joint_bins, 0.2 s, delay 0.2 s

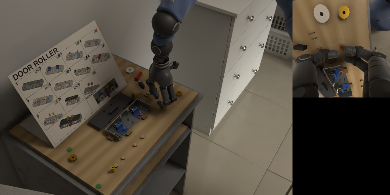R joints 21 125 -59 129 -45 7 21, 296 -708 42, 0 0 -100, 6 100 0, 15, tips 0 -19 159, 15 17 160, -15 18 160. Torso joints 626. Base. Camera 956 56 1023, -44 -57 -69, -79 61 0

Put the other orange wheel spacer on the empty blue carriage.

127 124 126 127 129 124 127 31 128 128 128 128 128 128 128 128 128 128 128 128 128
